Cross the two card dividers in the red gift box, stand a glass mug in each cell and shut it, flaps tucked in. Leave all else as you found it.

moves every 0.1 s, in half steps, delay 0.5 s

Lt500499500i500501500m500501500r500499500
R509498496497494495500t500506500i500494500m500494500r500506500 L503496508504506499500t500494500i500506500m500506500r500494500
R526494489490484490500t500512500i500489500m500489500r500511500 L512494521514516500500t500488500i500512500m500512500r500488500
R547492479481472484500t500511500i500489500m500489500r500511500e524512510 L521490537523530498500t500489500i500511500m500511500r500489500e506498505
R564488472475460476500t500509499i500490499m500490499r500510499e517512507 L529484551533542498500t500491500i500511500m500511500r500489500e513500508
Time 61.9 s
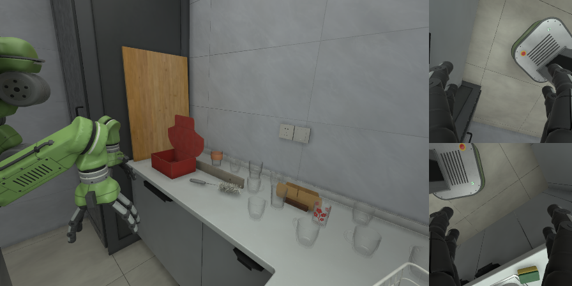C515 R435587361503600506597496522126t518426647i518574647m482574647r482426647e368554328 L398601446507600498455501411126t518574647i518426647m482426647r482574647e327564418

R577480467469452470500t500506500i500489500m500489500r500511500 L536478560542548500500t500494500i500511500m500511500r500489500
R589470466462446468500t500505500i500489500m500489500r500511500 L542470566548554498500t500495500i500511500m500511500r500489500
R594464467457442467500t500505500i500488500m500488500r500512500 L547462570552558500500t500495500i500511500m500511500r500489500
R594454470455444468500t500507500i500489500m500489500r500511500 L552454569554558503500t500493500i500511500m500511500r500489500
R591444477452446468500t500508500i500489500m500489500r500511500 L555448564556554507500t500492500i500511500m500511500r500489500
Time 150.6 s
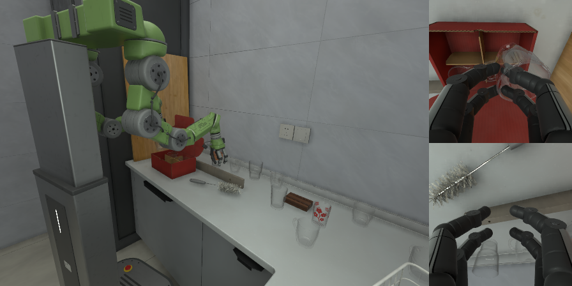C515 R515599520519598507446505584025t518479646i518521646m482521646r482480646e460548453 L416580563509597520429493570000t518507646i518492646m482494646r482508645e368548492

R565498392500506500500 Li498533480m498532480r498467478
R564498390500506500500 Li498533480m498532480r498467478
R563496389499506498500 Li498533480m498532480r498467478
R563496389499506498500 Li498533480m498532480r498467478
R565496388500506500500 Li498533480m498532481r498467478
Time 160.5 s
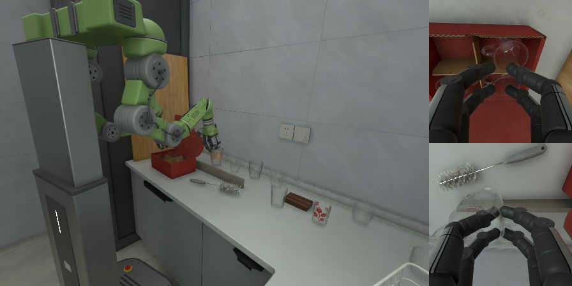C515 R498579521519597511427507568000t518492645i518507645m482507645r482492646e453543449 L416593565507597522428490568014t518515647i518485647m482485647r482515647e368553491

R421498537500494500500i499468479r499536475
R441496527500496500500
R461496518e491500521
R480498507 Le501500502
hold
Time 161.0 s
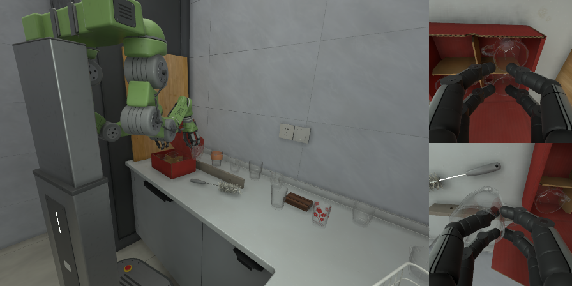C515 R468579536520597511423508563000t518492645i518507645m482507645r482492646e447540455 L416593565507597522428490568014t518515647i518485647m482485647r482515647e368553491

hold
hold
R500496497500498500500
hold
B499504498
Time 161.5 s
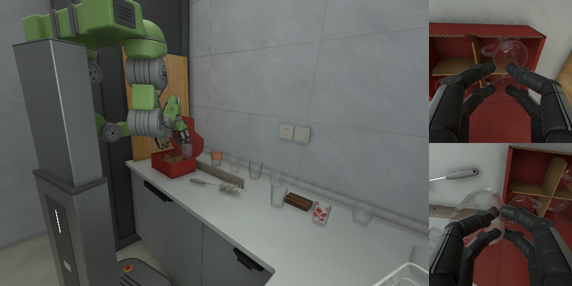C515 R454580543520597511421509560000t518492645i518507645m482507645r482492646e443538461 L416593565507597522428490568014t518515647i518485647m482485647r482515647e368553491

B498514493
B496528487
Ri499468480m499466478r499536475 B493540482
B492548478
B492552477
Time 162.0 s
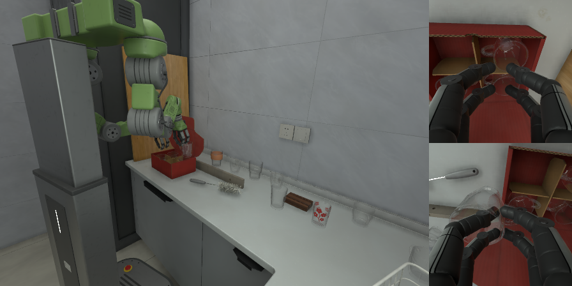C515 R454579543519597512420509559000t518492645i518507645m482507645r482492646e443538461 L416593565507597522428490568014t518515647i518485647m482485647r482515647e368553491

B492551477
B493546478
B494537482
B496525488
B498511495
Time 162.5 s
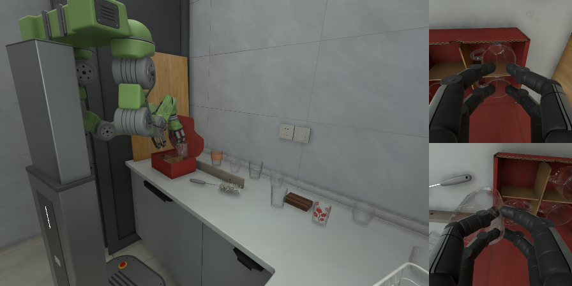C515 R444579545519597511423508564000t518492645i518507645m482507645r482492646e429538464 L408593569508597521431490572014t518515647i518485647m482485647r482515647e355553498

hold
hold
R508516501 B500501500
R508534511502498499500
R502544513
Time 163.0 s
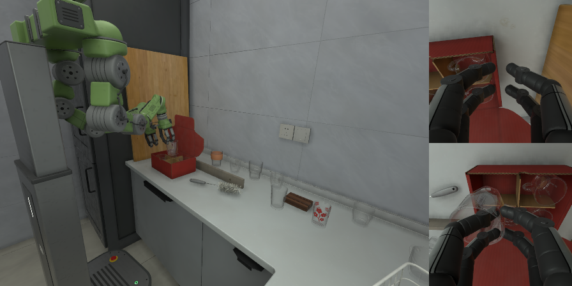C515 R430579550521597509428509569000t518492645i518507645m482507645r482492646e410538469 L395593576510597520437491577014t518515647i518485647m482485647r482515647e339553508

R500548510
R501550502
R502550496
R501554494
R500560497
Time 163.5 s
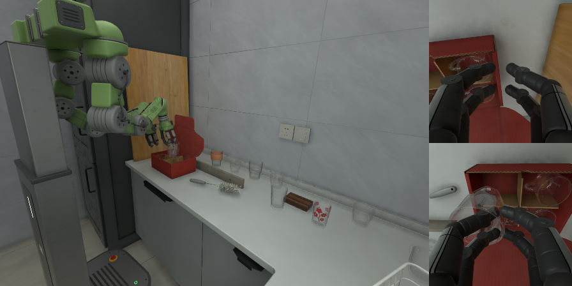C515 R432583550520597510428508569000t518492645i518507645m482507645r482492646e409540470 L396592575509597521437490577014t518515647i518485647m482485647r482515647e338553509

R499560498
R499554498t502525484i499468480m499466478r499536474
R498542497i499468480m499466478r499536474
R498530497i499468480m499466478r499536474
R499520498t501525484i499468480m499466478r499536474
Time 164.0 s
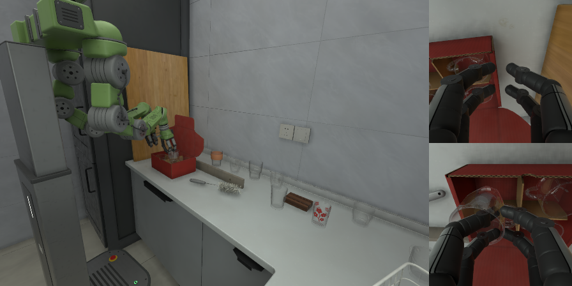C515 R432598552521597510428508569000t518492645i518507645m482507645r482492646e409545469 L395593576510597521437490577014t518515647i518485647m482485647r482515647e338553509

R500516497t501520489i499475486m499473485r499529482
R500510497t500507497i500491496m500490496r500511495
Rt500499500i500501500m500501500r500499500
Rt500499500i500501500r500499500
Rt500499500i500501500m500501500r500499500
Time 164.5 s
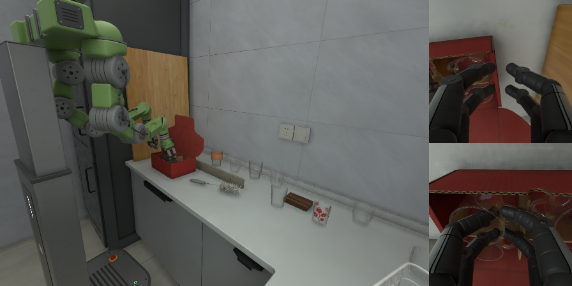C515 R432612552521597510428508569000t518492645i518507645m482507645r482492646e409549469 L395593576510597520437490577014t518515647i518485647m482485647r482515647e338553509

Rt500498500i500502500m500502500r500499500
Rt500498499i500503499r500498499
Ri500502500m500502499
hold
R499498498t500501500
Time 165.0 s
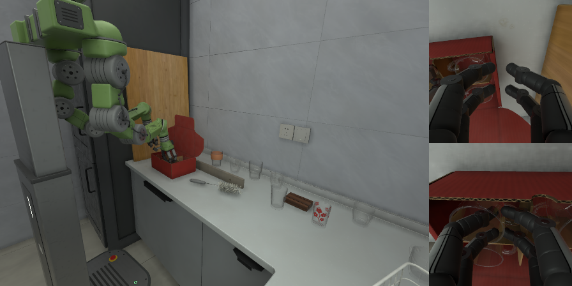C515 R432614552521597510428508569002t518490646i518509646m482509646r482490646e409549469 L395593576510597521437490577014t518515647i518485647m482485647r482515647e338553509

Ri500501500m500502500
Rt500499501i500502501m500502501r500499501
Rm500502501
Rr500499501
Ri500501500r500499500
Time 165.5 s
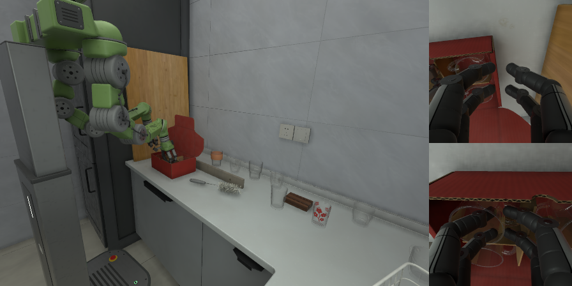C515 R432614552521597510428508569007t518488645i518511645m482512645r482488645e409549469 L395593576510597521437490577014t518515647i518485647m482485647r482515647e338553509

Rt501499500i500501500
Rm500501500
R500498497i500501500
R502498496t500499500
Ri500501500
Rr500499500
hold
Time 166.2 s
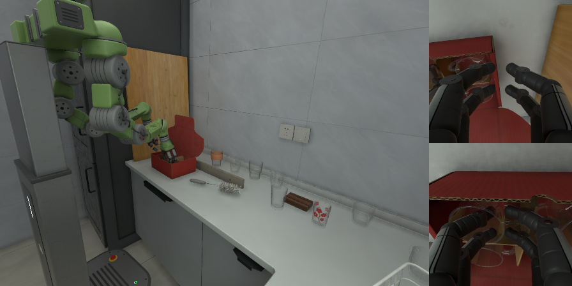C515 R432614552521597510428508569010t518487646i518513646m482514646r482486646e409549469 L395593576510597521437490577014t518515647i518485647m482485647r482515647e338553509

hold
R499478498 L503482508498512501500t500506500i500494500m500494500r500505500
R500452497 L508464521497526502500t500511500i500489500m500489500r500511500
R499436496 L511444536496540505500
R500428493500498500500t500496500i500504500m500504500r500496500 L513430545495552506500
R515414487502486503500t500490500i500510500m500510500r500491500 L518416553493564507500
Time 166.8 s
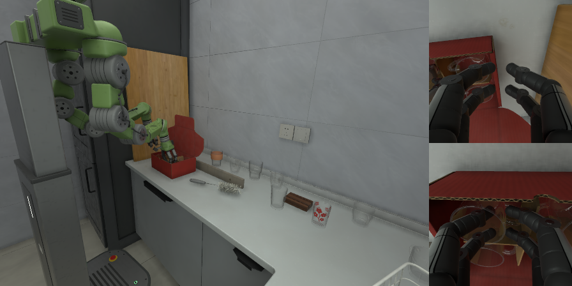C515 R432614551521597510428508569013t519485646i518515646m482514646r482485646e409549469 L395593576510597521437490577014t518515647i518485647m482485647r482515647e338553509

R537410476505470507500t500489500i500511500m500511500r500490500 L520406559493570507500
R567414462508448511500 L521400564493572505500
R592426454510432515500 L522404563492572503500
R603430451513426515500 L531418564493572500500
R606430452515424514500e560482501 L542438566493570497500
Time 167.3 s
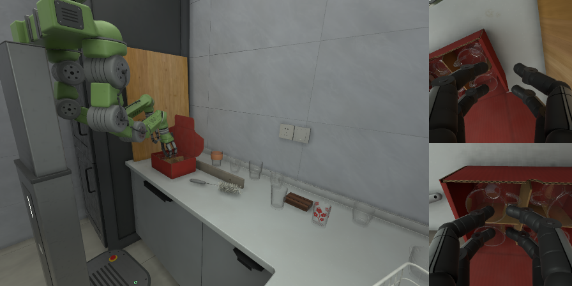C515 R433599551520597511426508567017t519483646i518517646m482516646r482483646e409546468 L398580585512599513467492594035t518526647i518475647m482475647r482526647e344547518

R604430453518424512500e540492508 L551466564495562496500e542406573
R602432457524426510500e581462514 L552488559497552495500e522442534
R599440474529428509500 L542496546501540494500e534456552
R595452492533430506500 L531500530499528496500
R583470520534438503500 L515500514500512497500
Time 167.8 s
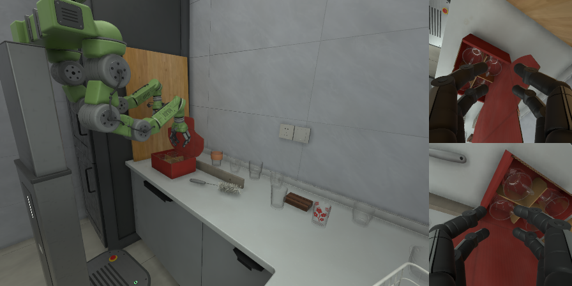C515 R453577541498596527402493518036t519474646i518526646m482526646r482475646e417542461 L405556602512599496535499594035t518526647i518474647m482474647r482526647e357524542

R569486542531448502500 L501502502502502499500
R549494544526464501500
R530496535519476499500
R511498519509488499500
hold
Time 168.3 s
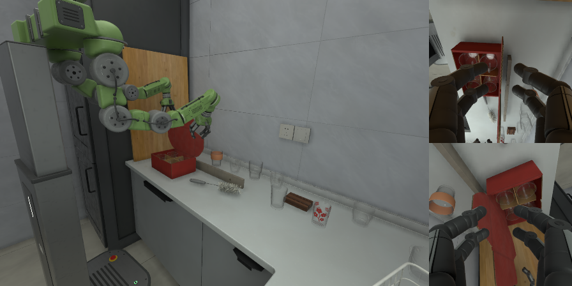C515 R480562535467586539414491449036t519474646i518526646m482526646r482474646e439533464 L416553615512598488569501572035t518526647i518474647m482474647r482526647e366506558

hold
L498498497
R497500500
hold
hold
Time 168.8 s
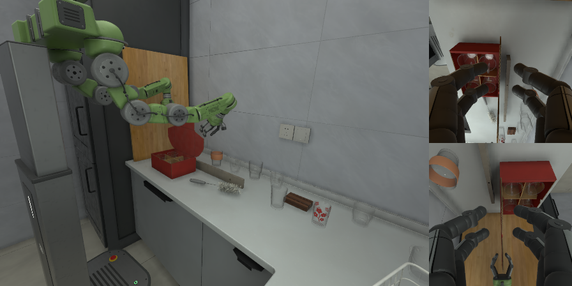C515 R491561544455579542431499427036t519474646i518526646m482526646r482474646e456525473 L417553615512599488569500572035t518526647i518474647m482474647r482526647e367506558

hold
R494496499
L497496495
hold
hold
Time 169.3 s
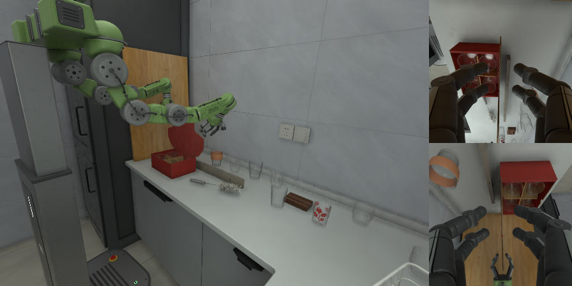C515 R490561544455579542431500428036t519474646i518526646m482526646r482474646e456526473 L417553615512599488569500572035t518526647i518474647m482474647r482526647e367506559

L498500497
hold
R493506500t500503500i500497500m500497500r500503500 L498508494t500499499i500503499m500503499r500497499
R484520509502500499500t500502500i500495499m500496499r500504499 L500526493t500495499i500508498m500508498r500492498
R479530515t500500501i500499500m500499500r500501500 L500540493t500496500i500505500m500505500r500495500
R478532518t500503501i500496501m500496501r500504501 L500544493t500497501i500504501m500504501r500496501
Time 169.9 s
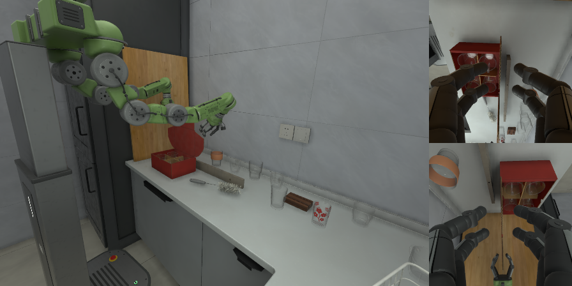C515 R490561544455579542431500428036t519474646i518526646m482526646r482474646e456526473 L417553615512599488569500572035t518526647i518474647m482474647r482526647e367506558

R478532518m500497501r500503501 L503542493t500497501i500503501m500503501r500497501
R479532515t500505500i500496500m500496500r500504500 L503540493t500496500m500503500r500496500
R480528514r500502500 L501538492t500497499i500504499m500504499r500496499
R482524513t500505498i500494498m500494498r500506498 L501532492t500494498i500509497m500509497r500491497
R486518508t500502500i500498500m500498500r500502500 L501522494t500499500i500502500m500502500r500498500
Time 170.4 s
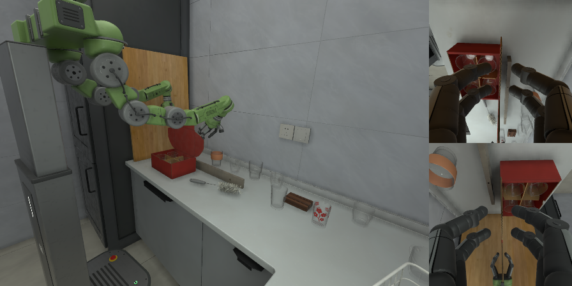C515 R487566546456579543431500428032t519475647i518523646m482524646r482477646e454529473 L417560614512599488569500572026t518522646i518480646m482480646r482521646e367510558

R492508503t500502499i500497499m500498499r500503499 L499508496t500497500i500505499m500505499r500495499
Rt500505499i500494498m500494498r500506498 L498500497t500501501i500496501m500496501r500504501
Rt500501500i500499500m500499500r500501500 Lt500501501i500496501m500496501r500504501
Rt500502499i500496499m500496499r500504499 Lt500497501i500502501m500502501r500498501
Rt500501501i500499502m500500502r500501502 Li500503501m500503501r500497501
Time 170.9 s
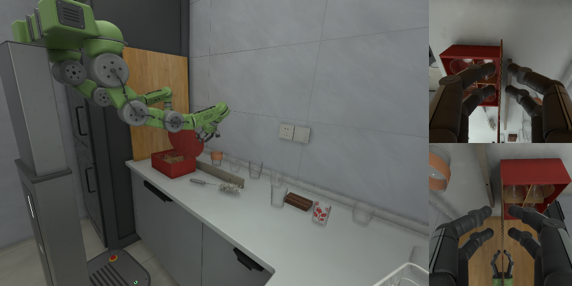C515 R483574551456579543431500428019t519482646i518518646m482518646r482483646e451533475 L419570613512599488569500572013t518516645i518487645m482487645r482513645e367516556

Rt500502501m500498501 Lt500495500i500504500m500505500r500496500
Rt500502501i500498501r500502501 Lt500494500i500505500m500505500r500495500
Rt500504500i500495500m500496500r500504500 Lt500494500i500505500m500505500r500495500
Rt500504500i500495500r500505500 Lt500495500i500505500m500505500r500495500
Rt500504500i500495500m500496500r500505500 Lt500499500i500505500m500503500r500495500
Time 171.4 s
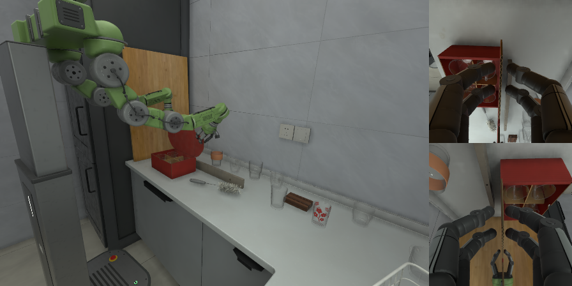C515 R482575551456579543431500428012t519485645i518514645m482514645r482487645e451534475 L419571613512599488569500572012t518514647i518486647m482486647r482514646e367517556

Rt500504500i500495500m500496500r500505500 Lt500497498i500504498m500504498r500497498
Rt500504501i500499500m500496501r500504500 Lt500493497i500509496m500509496r500492496
Rt499500500i500498499m500499500r500502499 Lt500491496i500510495m500510495r500490495
Rt500503498i500492496m500495497r500506497
Rt500506496i500487494m500490494r500511494 Lr500491496
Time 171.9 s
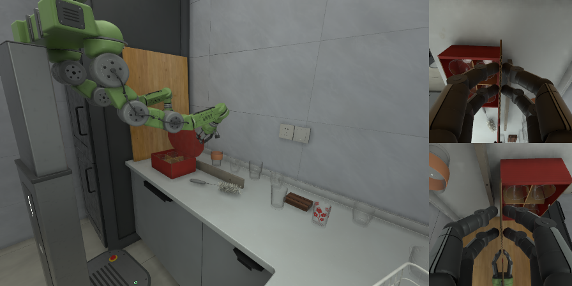C515 R482575551456579543431500428003t519490646i518510647m482511646r482491647e451534475 L419571613512599488569500572000t518508647i518491647m482491647r482508647e367517556

R495498496500502500500i500488495m500491495r500510495 L497496495500498500500t500493497
R493498493500508500500i500490496m500492497 L495496493500492500500
R490498490500516500500 L491498491500484500500
R486496488500522500500 L489496488499478498500
R482498486500528500500 L488498484500472500500
R481498487500532500500 L488498484500468500500
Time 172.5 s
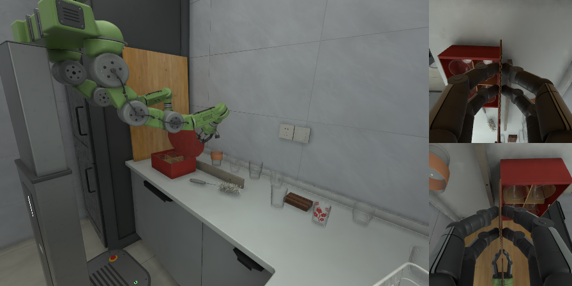C515 R482575551456579543431500428000t518492646i518508647m482508646r482493647e451534475 L419571613512599488569500572000t518507647i518493647m482493646r482507646e367517556

R478498486500532500500 L490496483502466499500
R476498487503532500500 L490496483502466499500
R476498490503534500500 L492498481499466498500
R474498491502534499500 L493498480499466498500
R473498493502534499500 L495498479500466497500
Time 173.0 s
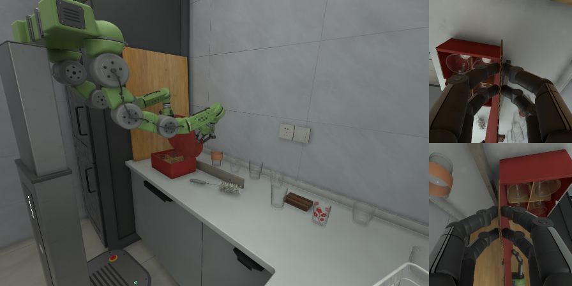C515 R481575550462579548421500438000t518492646i518507646m482508646r482494646e444540469 L417571611514599490559500581000t518507647i518493647m482492647r482507646e365520553

R473498493503534500500 L494498477500466497500
R472500495503532500500 L494498477500466497500
R470500496503532498500 L497498478500466497500
R470500496503534498500 L497500478502466496500
R470502496504534499500 L497500475502466496500
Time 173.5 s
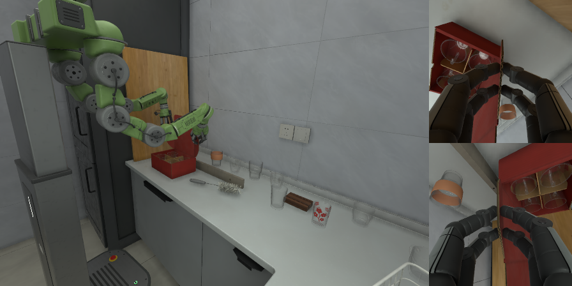C515 R475575547482579559405501469000t518491646i518506646m482508646r482494646e431548460 L415571607517598496528499596000t518508647i518493646m482492647r482507646e361526547

R470502496506534498500 L497500475502466496500
R470504499506534498500t500507497i500493497r500510496 L497502475503468493500
R470504499508532497500 L497502475503468493500
R468506500508532497500 L496502473503466493500
R468506500509534496500 L497504472503466490500
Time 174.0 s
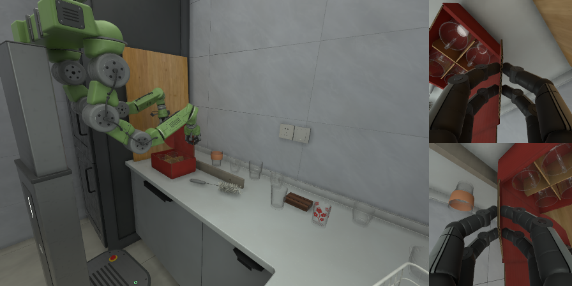C515 R469575545502577563400503501000t518492646i518506646m482508646r482493646e418553452 L414571602520598504495497600000t518508647i518493646m482492646r482507646e357531539

R468508500509534496500 L497506472505468489500
R468510500511534495500 L497506472505468489500
R470512502514534495500 L497508472506466488500
R470512502514532495500 L497508472505466487500
R468514503514532495500 L497510472504468485500
